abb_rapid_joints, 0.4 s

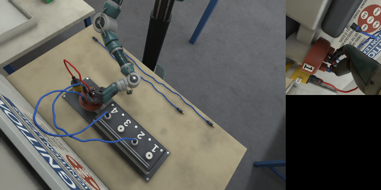R joints 42 20 -68 69 -35 -96 21, 620 -244 151, 1 -99 -15, 100 1 2, 13, tips 11 34 123, 21 63 125, 7 62 127, -11 43 56, -22 42 51. Torso joints 819. Base. Camera 932 0 930, -43 1 -90, -22 97 12
MoveAbsJ [42.2,19.8,-68.5,69.2,-34.9,-96.1,20.6], vmax, fine, tool0;
g_MoveTo 13.5;
Set_thumb [11.1,34.0,123.0];
Set_index [21.1,63.3,125.3];
Set_middle [7.0,61.8,126.5];
Set_ring [-10.6,42.7,55.5];
Set_little [-22.2,42.3,50.7];
Set_torso [819.2];
Set_base [0.0,0.0,0.0];

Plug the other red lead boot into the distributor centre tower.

MoveAbsJ [42.8,18.1,-68.4,73.4,-34.9,-98.1,17.5], vmax, fine, tool0;
g_MoveTo 26.8;
Set_thumb [14.1,28.0,123.6];
Set_index [23.2,70.1,125.1];
Set_middle [6.1,69.1,124.3];
Set_ring [-10.5,40.3,63.4];
Set_little [-22.3,41.3,53.7];
Set_base [0.1,0.2,0.0];
